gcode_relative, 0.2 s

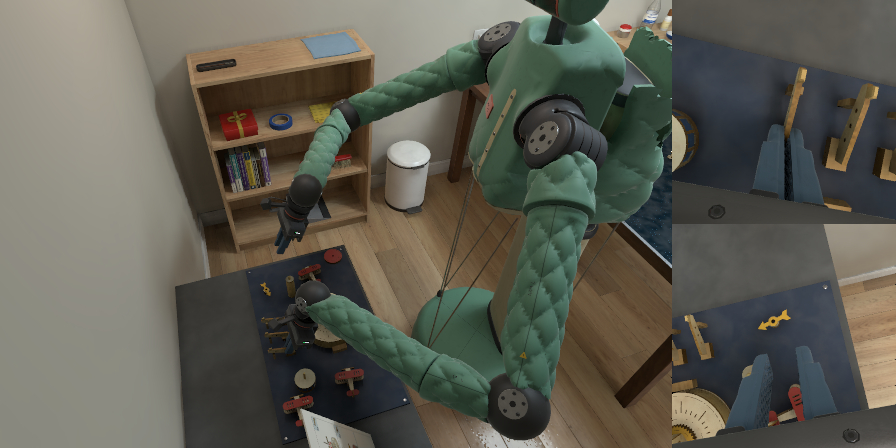R 749 173 169, 42 13 -90, 29 -96 0, 22. L 720 420 28, 37 12 -92, 29 -96 0, 3. Camera 564 1054 1136, 2 -71 -71, -100 1 -3

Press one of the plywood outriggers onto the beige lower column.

T2 G91 G1 X-0.5 Y0.1 Z11.2 A0.0 B0.0 C0.0 S0.0
